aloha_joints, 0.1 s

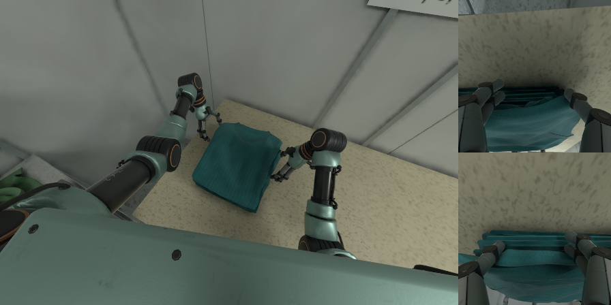R joints 10 -1 110 22 -113 -157, 464 -147 63, 8 37 -93, -97 23 0, 97, tips 0 -57 145, 12 57 147, -12 57 147. L joints 49 0 48 21 -105 159, 615 161 62, -16 -34 -93, 91 -42 0, 97, tips 0 57 146, 12 -57 147, -12 -57 147. Torso joints 713. Base. Head 9 57. Camera 123 10 661, 53 8 -84, 15 -99 0
[0.855, 0.005, 0.830, 0.363, -1.832, 2.777, 0.77, 0.000, 0.057, 0.146, 0.012, -0.057, 0.147, -0.012, -0.057, 0.147, 0.166, -0.020, 1.924, 0.385, -1.967, -2.735, 0.77, 0.000, -0.057, 0.145, 0.012, 0.057, 0.147, -0.012, 0.057, 0.147, 0.713, 0.000, 0.000, 0.000, 0.148, 1.000]

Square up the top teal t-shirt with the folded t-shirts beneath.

[0.850, -0.002, 0.838, 0.360, -1.834, 2.782, 0.77, 0.000, 0.058, 0.146, 0.012, -0.057, 0.147, -0.012, -0.057, 0.147, 0.170, -0.036, 1.919, 0.366, -1.968, -2.741, 0.78, 0.000, -0.058, 0.145, 0.012, 0.057, 0.147, -0.012, 0.057, 0.147, 0.713, 0.000, 0.000, 0.000, 0.149, 1.000]
